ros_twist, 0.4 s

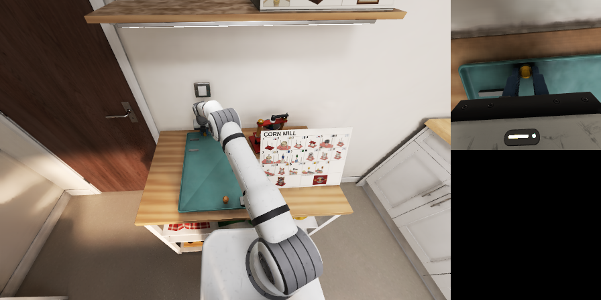R 783 251 882, 17 0 -98, 3 -100 0, 21. Base. Head -2 50. Camera 1 147 1638, 65 -2 -76, -4 -100 0

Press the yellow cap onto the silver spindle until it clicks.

twist: {linear: {x: 0.000, y: -0.007, z: 0.047}, angular: {x: 0.00, y: 0.00, z: 0.02}}
gripper: {position: 0.000}
cmd_vel: {linear: {x: 0.000, y: 0.000}, angular: {z: 0.000}}
head: {pan: 0.00, tilt: 0.00}
